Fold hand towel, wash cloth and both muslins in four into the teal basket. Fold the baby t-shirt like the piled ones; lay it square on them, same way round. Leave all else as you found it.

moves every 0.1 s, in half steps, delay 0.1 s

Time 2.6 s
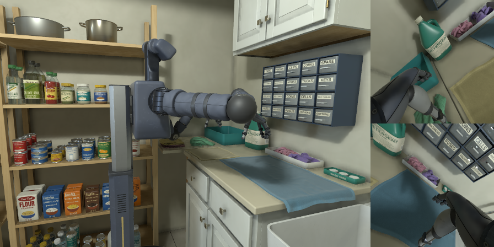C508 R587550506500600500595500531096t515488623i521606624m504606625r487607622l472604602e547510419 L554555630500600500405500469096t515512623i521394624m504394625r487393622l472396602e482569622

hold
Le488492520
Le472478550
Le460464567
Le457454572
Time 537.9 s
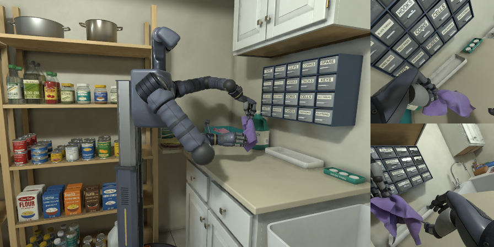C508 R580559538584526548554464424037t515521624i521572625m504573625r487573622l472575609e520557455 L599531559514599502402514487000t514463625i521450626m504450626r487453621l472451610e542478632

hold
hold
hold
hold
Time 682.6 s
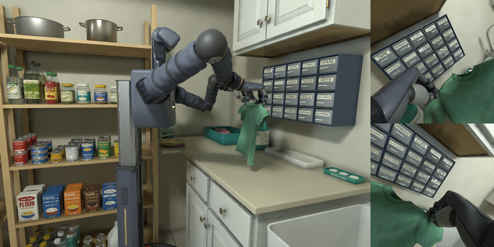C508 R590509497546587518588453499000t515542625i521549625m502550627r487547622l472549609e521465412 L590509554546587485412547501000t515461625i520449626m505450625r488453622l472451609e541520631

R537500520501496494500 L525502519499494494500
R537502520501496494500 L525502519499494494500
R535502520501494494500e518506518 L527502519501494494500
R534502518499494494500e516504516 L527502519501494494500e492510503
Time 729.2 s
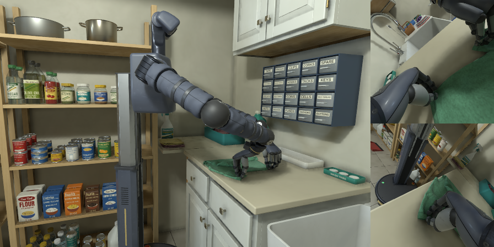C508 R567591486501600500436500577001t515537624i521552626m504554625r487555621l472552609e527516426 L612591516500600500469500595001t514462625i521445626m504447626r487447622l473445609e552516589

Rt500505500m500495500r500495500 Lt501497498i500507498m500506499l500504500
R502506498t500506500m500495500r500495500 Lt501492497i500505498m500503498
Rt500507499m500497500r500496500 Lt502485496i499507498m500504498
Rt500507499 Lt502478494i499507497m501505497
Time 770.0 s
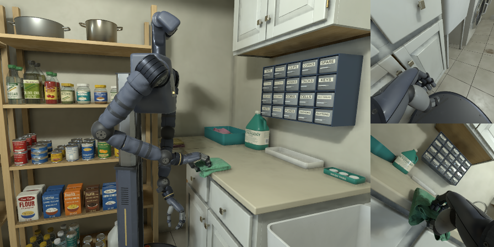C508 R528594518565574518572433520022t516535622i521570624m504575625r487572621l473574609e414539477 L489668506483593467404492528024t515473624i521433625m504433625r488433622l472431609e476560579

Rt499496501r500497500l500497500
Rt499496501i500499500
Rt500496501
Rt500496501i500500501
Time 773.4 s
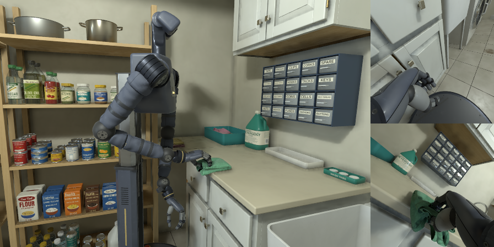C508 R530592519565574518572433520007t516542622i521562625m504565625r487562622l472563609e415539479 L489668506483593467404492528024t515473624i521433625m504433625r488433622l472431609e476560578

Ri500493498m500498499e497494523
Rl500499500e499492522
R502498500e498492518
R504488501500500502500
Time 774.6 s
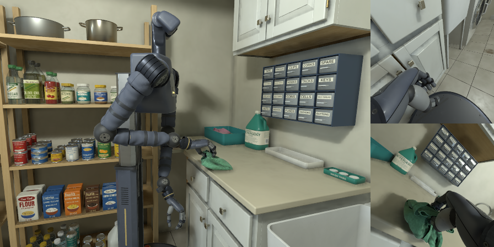C508 R536578520555582515579443521006t516542622i521562625m504564624r487560622l472562609e417541477 L489668506483593467404493528024t515473624i521433625m504433625r488433622l472431609e476560578

R529460506496500519500e556540481
R531462506494500517500e566542484
R533464506494498517500e577542486
R533466504494498519500e588540491
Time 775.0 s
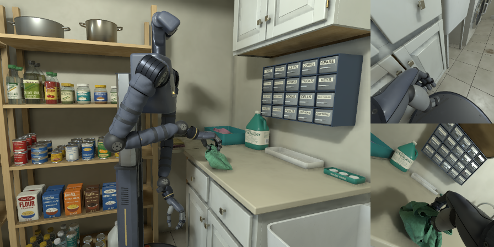C508 R542569521544589512586454523006t516542622i521561625m504564624r487560622l472562609e429550471 L489668506483593467404493528024t515473624i521433625m504433625r488433622l472431609e476560579

R533468504495500521500m500498500e594536496
R532472502495500521500e597530500
R532474502496500519500r501499500l500499500e597522502
R532476502496500517500t501507498e595516500
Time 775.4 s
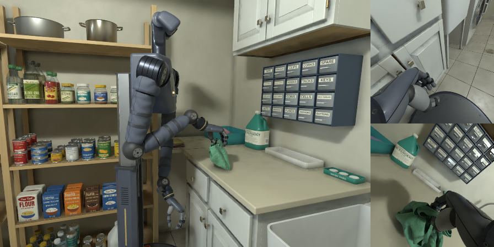C508 R549563521531595509591468525006t516542622i521561625m504563625r487560622l472561609e448557470 L489668506483593467404492528024t515473624i521433625m504433625r488433622l472431609e476560578

R531480502496500517500e593510501
R529482502496500517500r500499500e583504506
R524486501496500515500t501508497i500493498m500498499e568500510
R514490500r500499500l500499500e539498507
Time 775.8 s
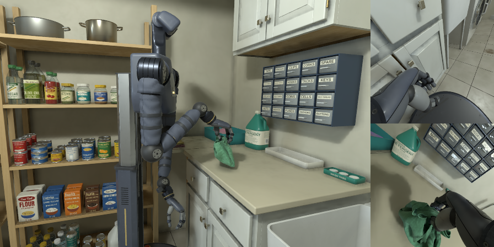C508 R555559522519598506595480526006t516542622i521561625m504563625r488559622l472561609e468560471 L489668506483593467404492528024t515473624i521433625m504433625r488433622l472431609e476560578

Re514500502
Ri499493498 L498500500
hold
R500500500
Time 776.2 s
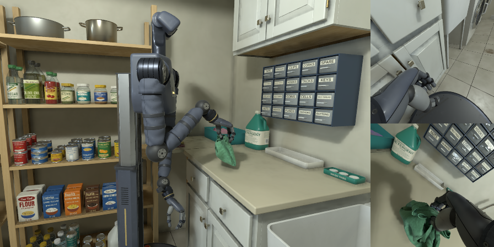C508 R556558522517598505595482526006t516541622i521561625m504563624r488559622l472560609e473560471 L489668506483593467404493528024t515473624i521433625m504433625r488433622l472431609e476560579

hold
hold
hold
hold
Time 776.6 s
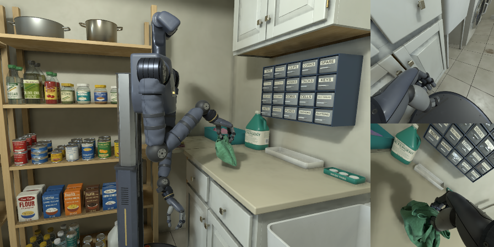C508 R556558522517598505595482526006t516541622i521561625m504563624r488559622l472560609e473560471 L489668506483593467404492528024t515473624i521433625m504433625r488433622l472431609e476560579

hold
hold
hold
hold
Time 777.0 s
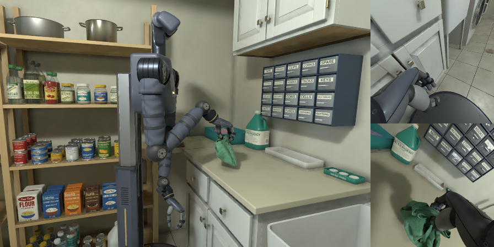C508 R556558522517598505595482526006t516541622i521561625m504563624r488559622l472560609e473560471 L489668506483593467404492528024t515473624i521433625m504433625r488433622l472431609e476560579

hold
hold
hold
hold
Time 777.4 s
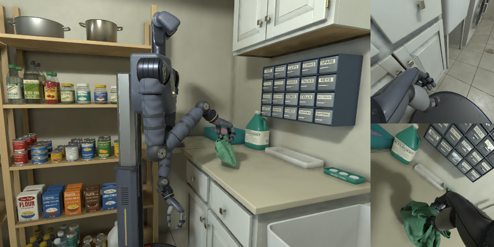C508 R556558522517598505595482526006t516541622i521561625m504563624r488559622l472560609e473560471 L489668506483593467404492528024t515473624i521433625m504433625r488433622l472431609e476560579

hold
hold
hold
hold
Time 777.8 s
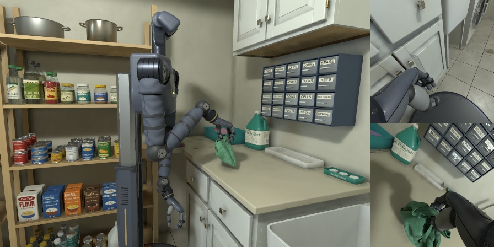C508 R556558522517598505595482526006t516541622i521561625m504563624r488559622l472560609e473560471 L489668506483593467404492528024t515473624i521433625m504433625r488433622l472431609e476560579

hold
hold
hold
hold
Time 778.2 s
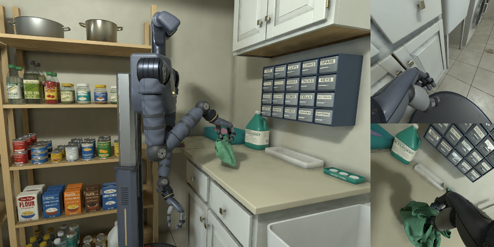C508 R556558522517598505595482526006t516541622i521561625m504563624r488559622l472560609e473560471 L489668506483593467404492528024t515473624i521433625m504433625r488433622l472431609e476560579

hold
R500504500499500504500e512498497
R498508500497498510500e523498491
R498510500496496513500e529496488
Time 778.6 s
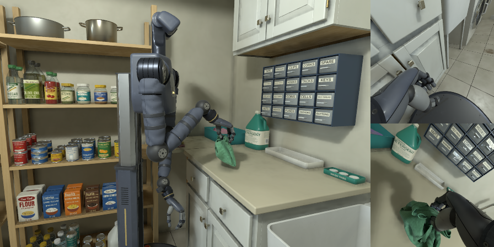C508 R555559522515599504595485526006t516541622i521561625m504563624r488559622l472560609e473560471 L489668506483593467404492528024t515473624i521433625m504433625r488433622l472431609e476560579

R500510500496496513500e531496490
R502510500496498513500e531496490
R502512500496498515500e533496492
R504512501496498515500e533494494
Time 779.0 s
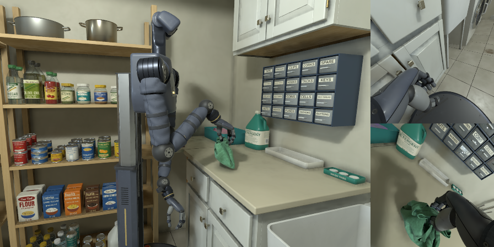C508 R555561522505600501596495529006t516541623i521561625m504563624r488559622l472560609e480559469 L489668506483593467404492528024t515473624i521433625m504433625r488433622l472431609e476560578

R504514501496498515500e534494496
R508514503496498517500e536492500
R513514504494498517500e541490503
R517514506494500517500e543488505
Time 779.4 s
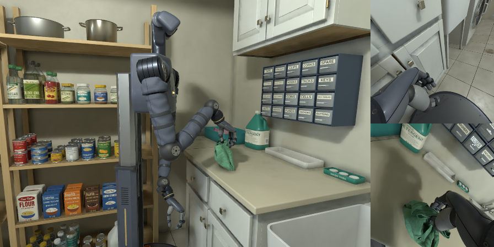C508 R556564522493600498595507530006t516541623i521561625m504563624r488559622l472560609e487558468 L489668506483593467404492528024t515473624i521433625m504433625r488433622l472431609e476560578

R521516507494500517500e545488504
R523516507494500519500e550484500
R523516507494500519500e554480495
R527516509494500517500e554476495
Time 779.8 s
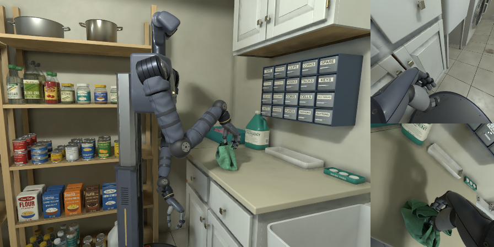C508 R560568523480598493593521530006t516541623i521561625m504563624r488559622l472560609e497555469 L489668506483593467404493528024t515473624i521433625m504433625r488433622l472431609e476560578

R531518508494500517500e556474497
R533518510496500519500e556470499
R536520512496500519500e555468501
R536520512496500517500e553466503
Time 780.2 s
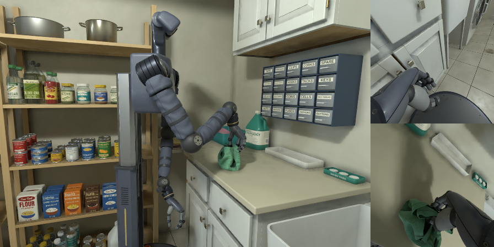C508 R566572525466594489589535529005t516541623i521561625m504563624r488559622l472560609e509549468 L489668506483593467404492528024t515473624i521433625m504433625r488433622l472431609e476560578

R533520510494500517500e551466506
R532520510494500517500e547464508
R530520510496502515500e546462510
R527520509496500515500e542462511
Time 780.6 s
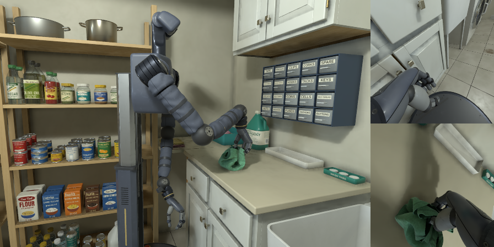C508 R573576527455588485584548527005t516541623i521561625m504563624r488559622l472560609e521541470 L489668506483593467404492528024t515473624i521433625m504433625r488433622l472431609e476560579

R527520509496500515500e540460515
R527520509496500515500e539458519
R527520509496500513500e535458524
R525520507496500513500e530460531
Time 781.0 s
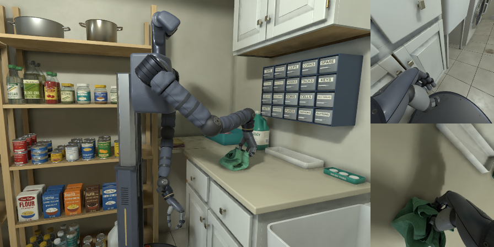C508 R579580529445581482577558525005t516541623i521561625m504563624r488559622l472560609e530532473 L489668506483593467404492528024t515473624i521433625m504433625r488433622l472431609e476560578

R523518507496500513500e525462537
R521518507497500510500e523464541
R519516506497500508500e517466540
R512508502499502506500e509476525
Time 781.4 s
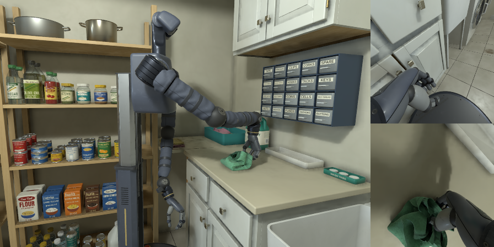C508 R583584531437575480572566523005t516541623i521561625m504562624r488559622l472560609e535524481 L489668506483593467404493528024t515473624i521433625m504433625r488433622l472431609e476560578

hold
hold
hold
hold
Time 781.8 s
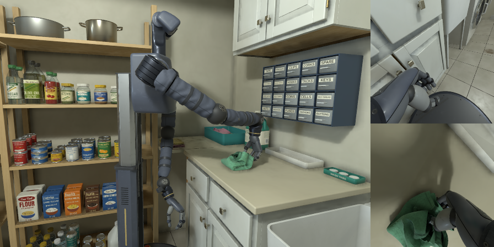C508 R584585531436574480571567522005t516541623i521561625m504562624r488559622l472560609e537521485 L489668506483593467404492528024t515473624i521433625m504433625r488433622l472431609e476560578

hold
Rt500505498i500495498m500499500r500501500l500502500
Rt500496501i500500499m500501501r500504500l500505500
Rt500489501i500504500m500503501r500507500l500508500
Rt500488502i500505501
Rt500490501i500504501
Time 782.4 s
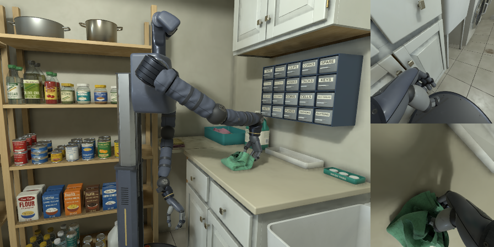C508 R584585531436574480571567522011t515537623i521562624m504564625r488562622l472564609e537521484 L489668506483593467404492528024t515473624i521433625m504433625r488433622l472431609e476560578

Rt500495500
Rt500499500
hold
hold
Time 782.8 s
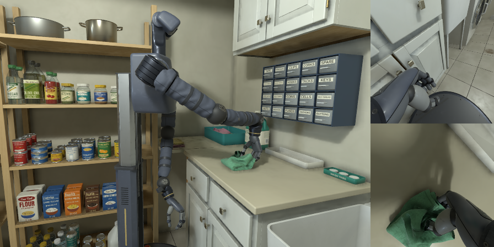C508 R584585531436574480571567522023t515528624i521566625m504565625r488566622l472568609e537521484 L489668506483593467404492528024t515473624i521433625m504433625r488433622l472431609e476560578

R506498501501498494500
R513496504503498490500
R517494504502500488500e506496485
R517494506504500485500e507496479
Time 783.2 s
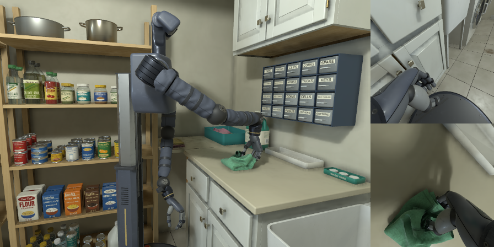C508 R586585531439577480573564524023t515528624i521566625m504565625r488566622l472568609e537521484 L489668506483593467404492528024t515473624i521433625m504433625r488433622l472431609e476560578

R519492504504500483500e505500475
R519492506506500483500e503500475
R521490505506500481500e505496473
R519490506506500481500e507492473
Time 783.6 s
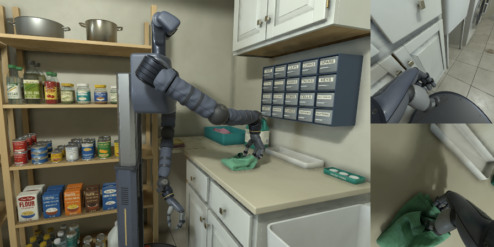C508 R590583532449584483580554526023t515528624i521566625m504565625r488566622l472568609e538520479 L489668506483593467404492528024t515473624i521433625m504433625r488433622l472431609e476560579

R519488504506500481500e508490469
R519486504508500481500e510488468
R516486502508498481500e508490465
R512484501508498483500e504494465
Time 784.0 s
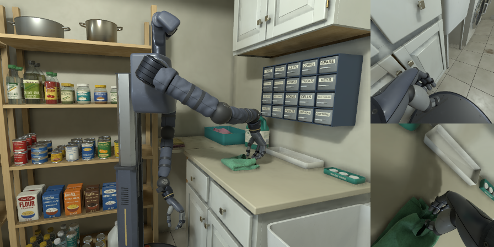C508 R595581534461591487587541528023t515528624i521566625m504565625r488566622l472568609e540518472 L489668506483593467404492528024t515473624i521433625m504433625r488433622l472431609e476560578

R510480497510496487500
R509474495513494488500
R507470491515492490500
R507468491513492490500
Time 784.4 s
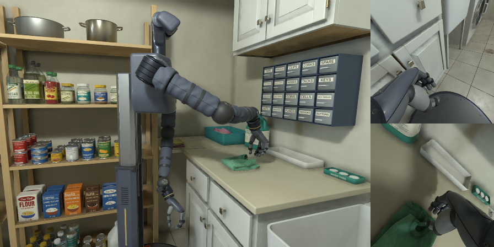C508 R598577534472596493590528533023t515528624i521566625m504565625r488566622l472568609e540518465 L489668506483593467404492528024t515473624i521433625m504433625r488433622l472431609e476560578

R507468489513492490500
R505466491513494490500
R505468489511494493500
R503470490509494493500
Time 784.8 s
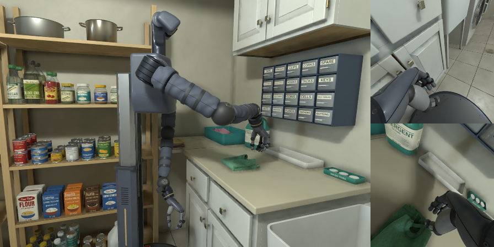C508 R599570532480598501590518541023t515528624i521566625m504565625r488566622l472568609e539518457 L489668506483593467404492528024t515473624i521433625m504433625r488433622l472431609e476560578

R501482494
hold
hold
R491500509496502502500t500496500i500504500m500504500r500504500l500504500
